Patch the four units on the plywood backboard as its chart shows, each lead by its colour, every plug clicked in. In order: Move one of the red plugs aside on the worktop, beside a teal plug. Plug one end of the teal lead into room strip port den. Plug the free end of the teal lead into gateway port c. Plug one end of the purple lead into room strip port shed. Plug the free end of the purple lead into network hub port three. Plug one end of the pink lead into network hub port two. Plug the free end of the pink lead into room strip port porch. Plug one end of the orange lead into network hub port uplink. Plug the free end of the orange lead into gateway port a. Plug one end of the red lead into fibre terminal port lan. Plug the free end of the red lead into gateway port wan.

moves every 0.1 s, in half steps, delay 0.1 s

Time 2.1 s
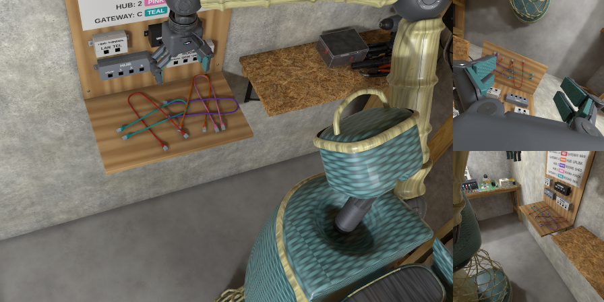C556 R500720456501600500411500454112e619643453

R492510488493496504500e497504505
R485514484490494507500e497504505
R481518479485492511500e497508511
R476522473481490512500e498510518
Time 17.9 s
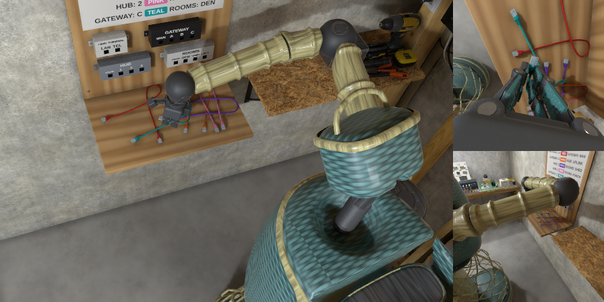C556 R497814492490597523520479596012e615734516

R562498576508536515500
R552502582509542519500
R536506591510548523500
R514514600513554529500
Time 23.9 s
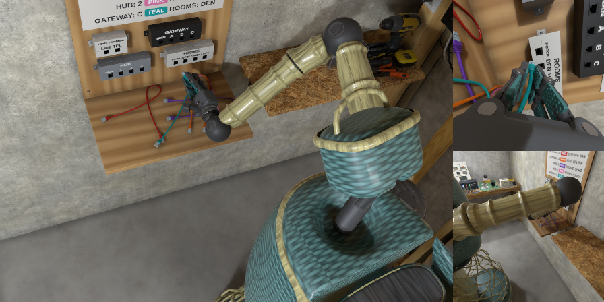C556 R510815537458501591535408517012e615730515

R500478497541498417500
R499478499543498419500
R499478499544500420500
R500478497544500420500e405420421
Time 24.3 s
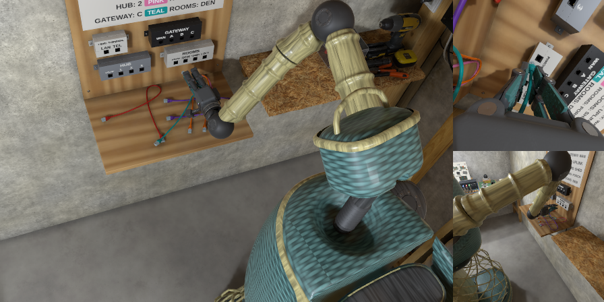C556 R510810537455500589481402490012e599709505

R499478496546500419500
R497480497547500420500
R497484500545502422500
R497490505542502427500
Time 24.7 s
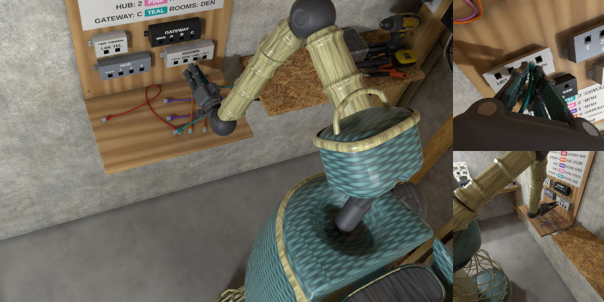C556 R510805537452497588426447458012e578693487

R494494505536502441500e454490455
R496500504525502459500e482502486
R500502506513502478500
hold
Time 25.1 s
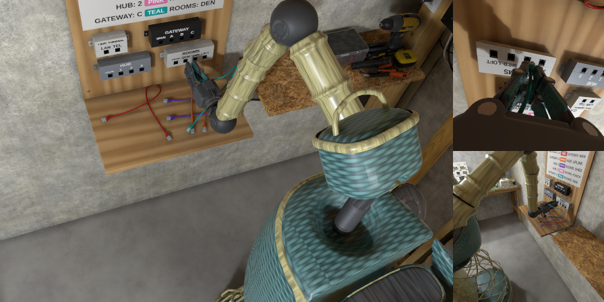C556 R510803538452495587413493452012e566690476

hold
hold
hold
R497498511499500499500
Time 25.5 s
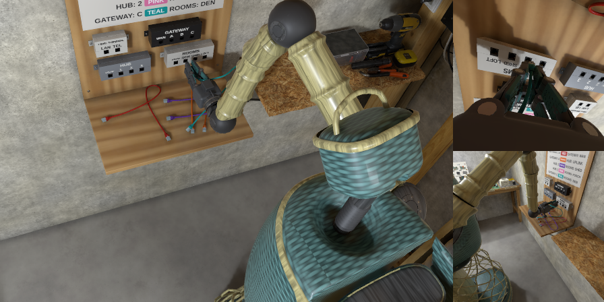C556 R509803538452495587412500452012e565690475

R492496524497500494500
R490496525
R493498519
R495500515
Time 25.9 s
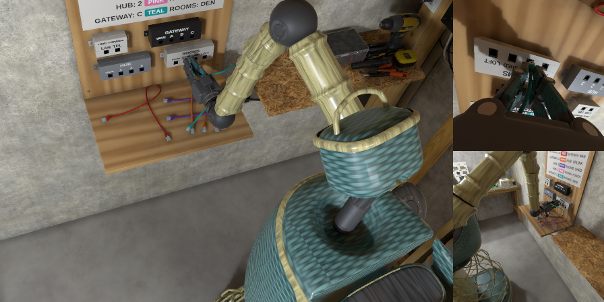C556 R508803542452497588412502452012e566689475

R494500511
R497498505
R498496504
R498494504
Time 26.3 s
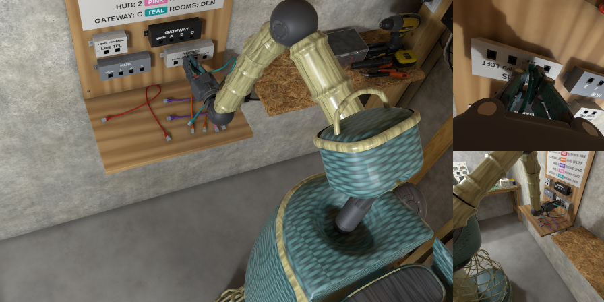C556 R508803544452498588412501452012e566689475

R498492504
R501492504
R503496506
R505498506
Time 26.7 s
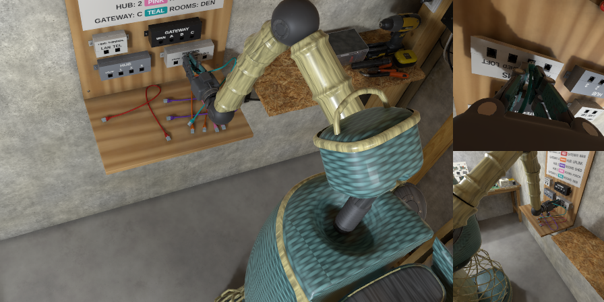C556 R508802545451498587413501451012e567688475

R507498507503502500500
R503500506507506502500
R498504504511510503500
R496504504512512505500e488534513
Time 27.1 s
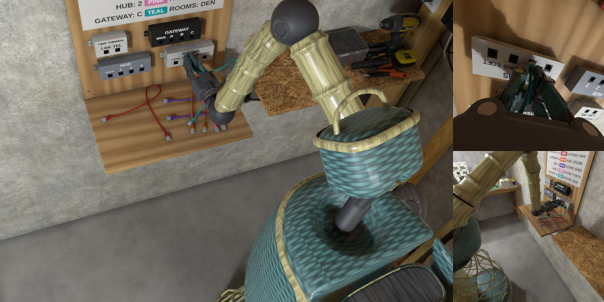C556 R508802545452496588412502452012e566689475

R496504504511512506500e499534523
R497504503510510505500e506530524
R499502501507506502500e509524522
R499502501504502502500
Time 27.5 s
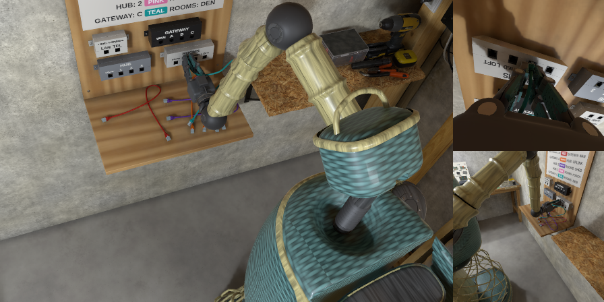C556 R507803546460487591408502460012e565696479

R501500501
R501500499
hold
hold
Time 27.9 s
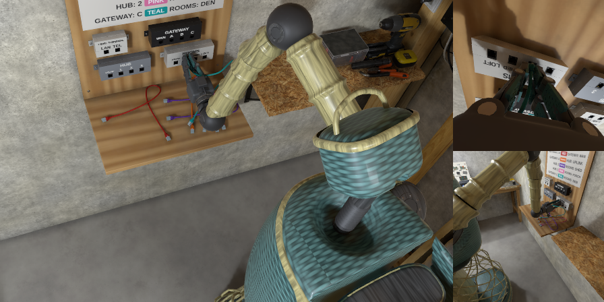C556 R507803546461485591408502461012e566698481

hold
R498502504504502502500
R497504508508504503500
R495502510504504502500
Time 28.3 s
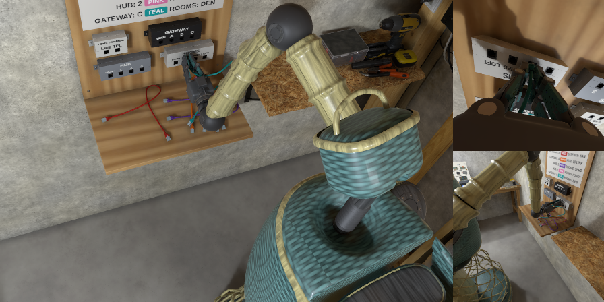C556 R506804546461484591408502461012e566698481

R495500510499502499500
hold
R498502510499500499500
R501502501
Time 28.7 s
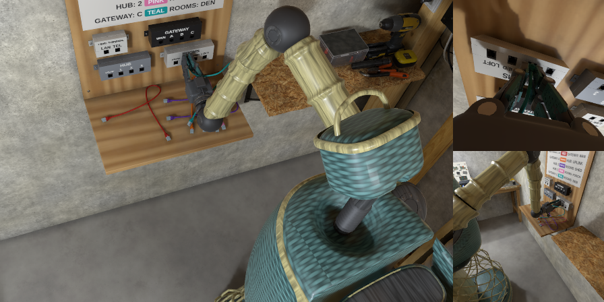C556 R506804546463482591407502463012e565700481

R503502495
R505502493
hold
hold
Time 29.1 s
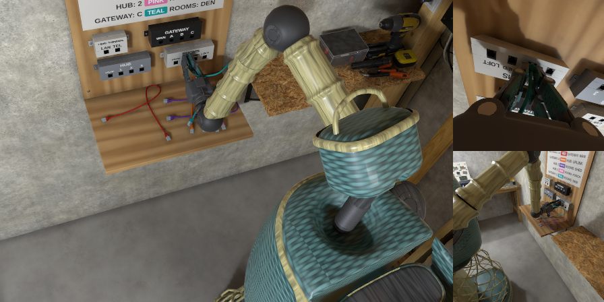C556 R506804546463482591407502463012e565699481

R505502493499500499511
hold
R502498496
hold
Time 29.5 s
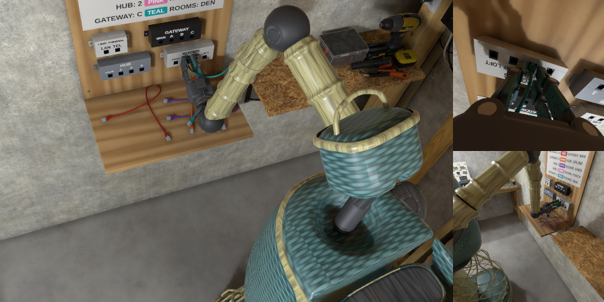C556 R507804546463483591407502463023e565700481

R502500496499500499500
R503504489496500498500
R505518485489500497500
R504536483482500492500
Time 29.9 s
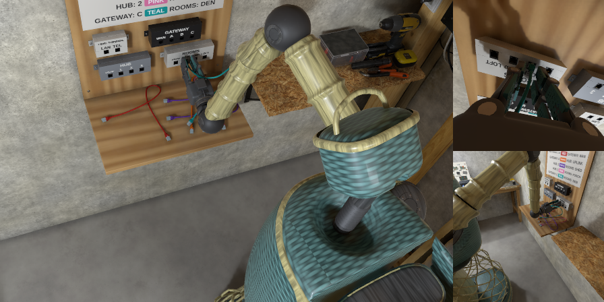C556 R507805544463486592407502463023e565699481

R500550482475500490500
R496554477471500488500
R496548466467500487500
R498536453463500485500
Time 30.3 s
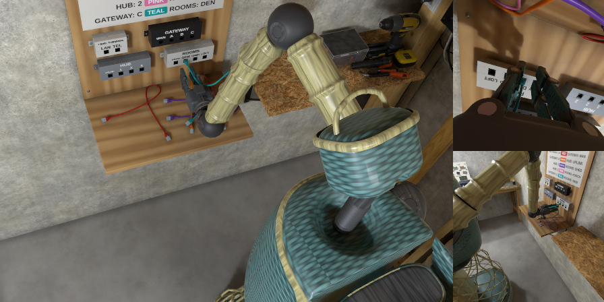C556 R507816540463506593407502463023e567698482

R506516444461500484500
R518496436464500484500
R519490446471498488500
R510494475
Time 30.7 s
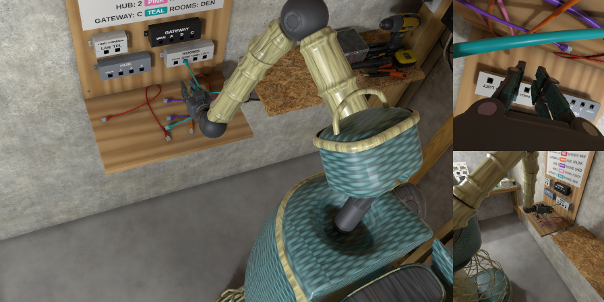C556 R509818527465535587407502462023e573688479

R502500496496500498500
hold
hold
hold
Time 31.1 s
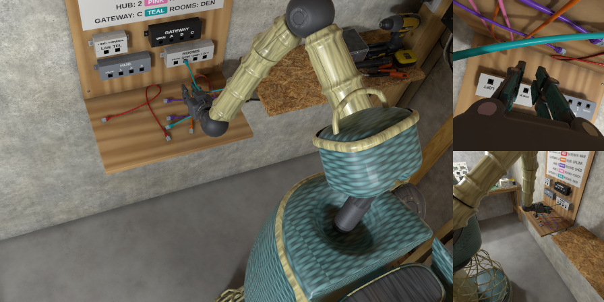C556 R509818525465538586408501462023e575684478

hold
R500498503
hold
hold
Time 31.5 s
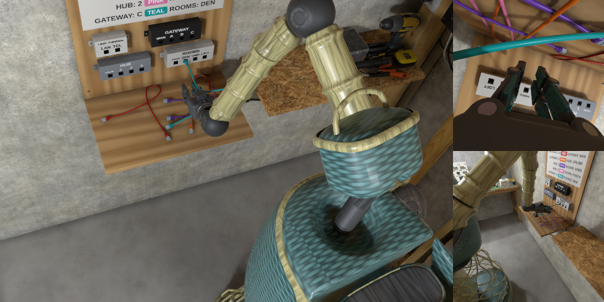C556 R510818526465538586408501462023e576684478

hold
hold
hold
hold
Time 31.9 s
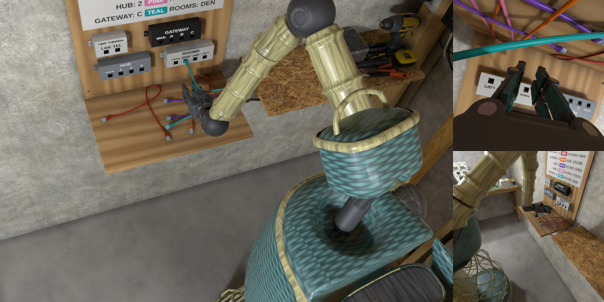C556 R510818526465538586408501462023e576684478

hold
R499492474492500497500e510480493
R496482447482500492500e518458478
R493472420471502488500e525438462
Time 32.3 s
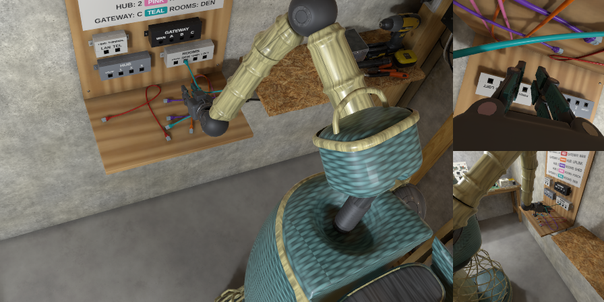C556 R509817522466543584408501462023e576682478

R492468408461504489500
R489474421451514499500
R490484444441528509500
R489494472442538517500
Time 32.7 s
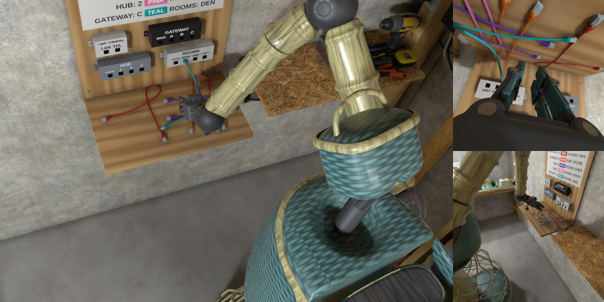C556 R507811505473567569405493470023e583670470

R491500492448544520500e554508543
R493504504451548520500
R492506509454552517500
R492508509455554513500
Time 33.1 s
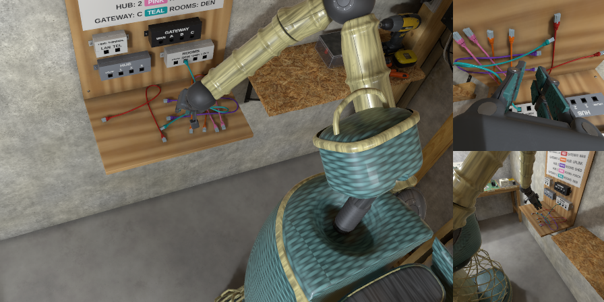C556 R505811503482586547404474510023e594670477

R491508508458556510500
R494512508460558506500
R494518508459558502500
R494532508460556498500
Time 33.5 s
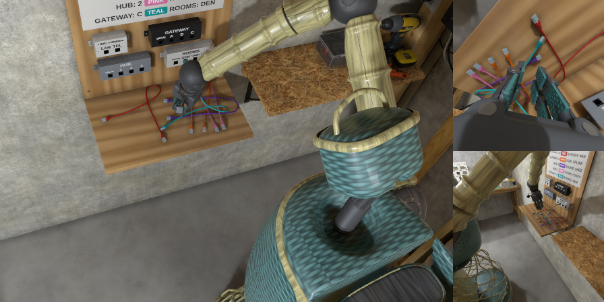C556 R504813505490596527418476552023e602679488

R495546507465552494500
R496552504473540494500
R496548501482524495500
R500528500492512497500
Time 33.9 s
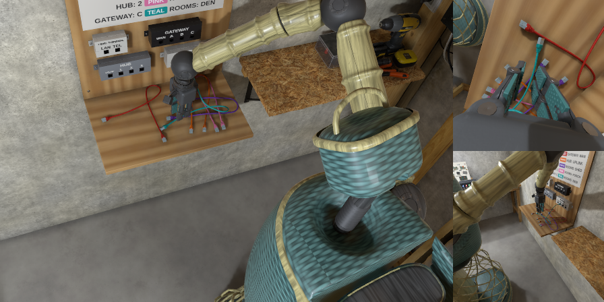C556 R503823506499600502445498583023e602694498

R501510499
hold
hold
hold
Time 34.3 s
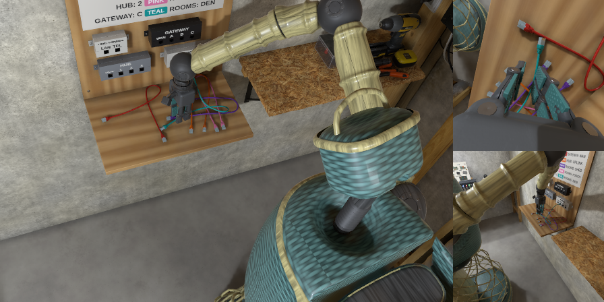C556 R503825506500600500448500585023e601698500

hold
hold
R499500501
hold
hold
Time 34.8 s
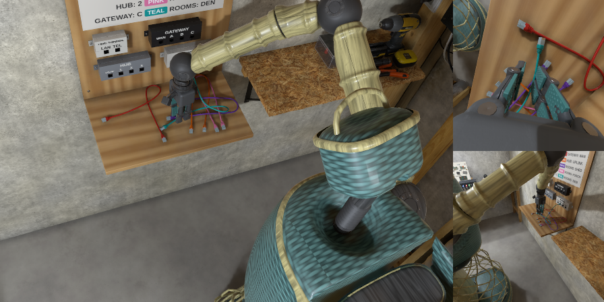C556 R503825506500600500448500585023e601698500

hold
hold
R483504499489498491500
R467508500477498483500
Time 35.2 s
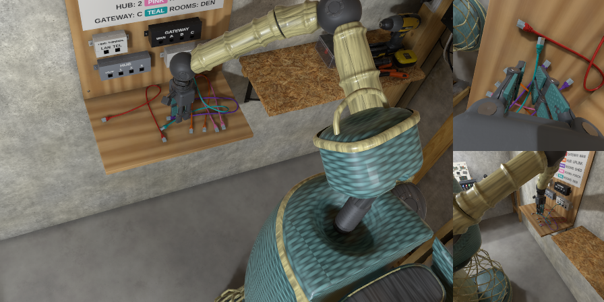C556 R502825506501600499447501585023e600698500

R457512500472498477500
R457512500472498477500
R469516495478498485500
R485520492486500491500
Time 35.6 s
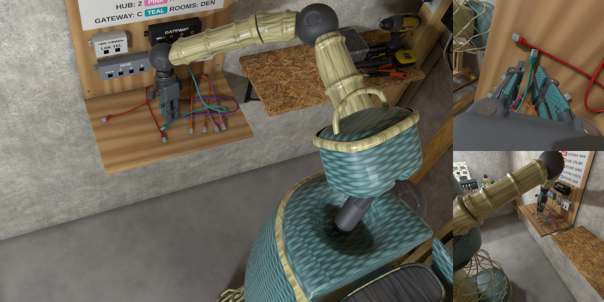C556 R493828507516596479448527581023e590713503

R499524493e483518499
R505526493
R505524493
R505524493500500500477
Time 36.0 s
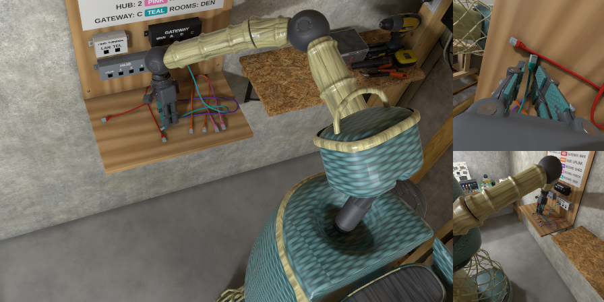C556 R493833505519595475449531580023e586719503

R505524493
hold
R501516499
hold
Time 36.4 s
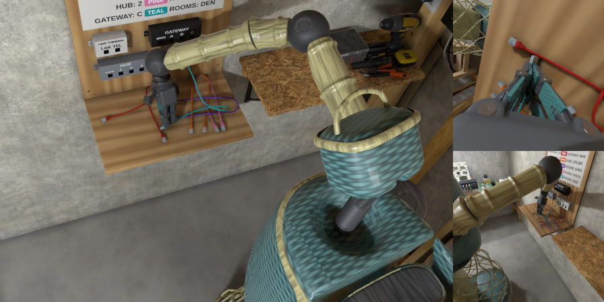C556 R493834505518595476449531581003e586719503

hold
hold
R500508497501498499500
hold
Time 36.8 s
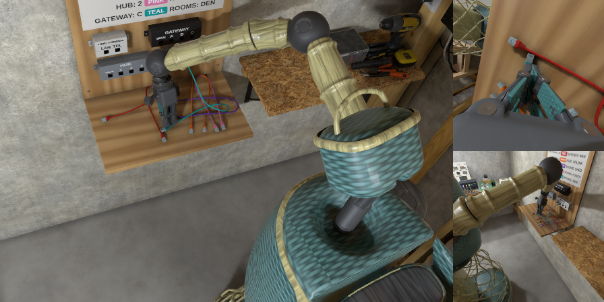C556 R494835505518595474449531580000e586720504

hold
hold
hold
hold
